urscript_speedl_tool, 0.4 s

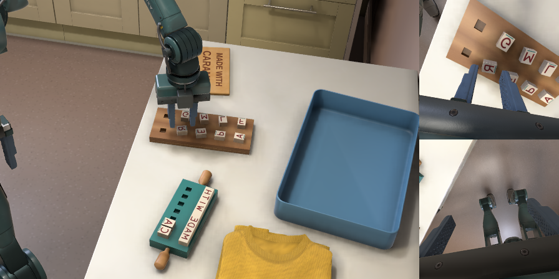R -326 796 680, 0 100 0, -80 0 -60, 110. L -22 1063 1086, 0 100 0, 99 0 16, 34. Camera 1120, 3 72 70, 100 -4 0

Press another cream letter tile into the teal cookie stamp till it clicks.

speedl(in_tool([0.000, 0.000, 0.000, 0.00, 0.00, 0.00]), a=5) # right
rq_move(0) # right
speedl(in_tool([-0.001, 0.002, 0.054, 0.00, 0.00, 0.02]), a=5) # left
rq_move(177) # left
